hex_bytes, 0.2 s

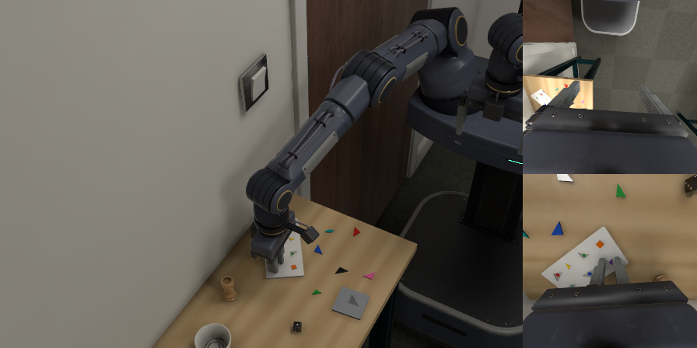R -45 1116 843, 0 100 0, -46 0 -89, 16. L 383 872 938, 0 100 0, 85 0 -53, 110. Camera 1133, -5 71 70, 100 7 0

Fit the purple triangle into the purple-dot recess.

800800800800800800DEF800800800800800800000
